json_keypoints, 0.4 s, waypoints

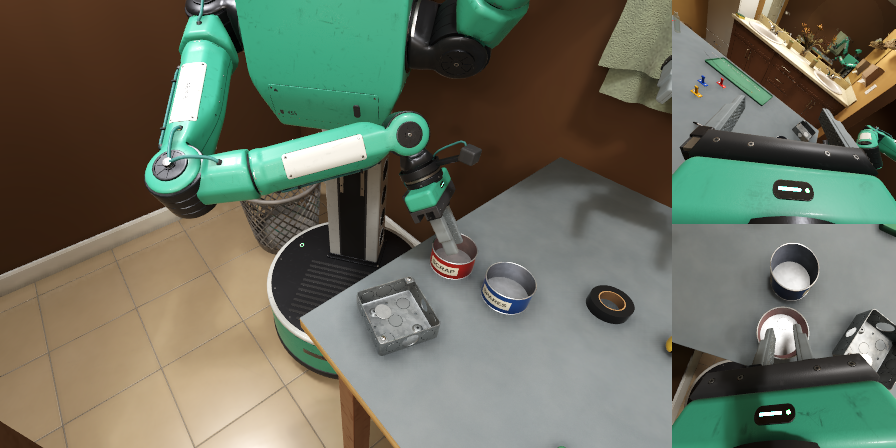R 339 303 851, 26 53 -81, 97 -15 21, 27. L 298 568 1104, 94 -29 -20, -22 -92 34, 110. Camera 851 274 1352, -69 -25 -68, -31 95 -4
{"right": {"points": [307.4, 240.3, 948.6, 316.0, 306.9, 846.4, 361.1, 300.0, 856.4]}, "left": {"points": [185.7, 603.5, 1127.6, 283.9, 508.8, 1126.2, 312.0, 627.8, 1082.1]}}

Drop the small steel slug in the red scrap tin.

{"right": {"points": [298.2, 222.7, 1009.7, 289.7, 292.0, 903.7, 369.1, 279.7, 921.2]}, "left": {"points": [185.5, 603.5, 1127.6, 283.8, 508.8, 1126.2, 311.9, 627.9, 1082.2]}}
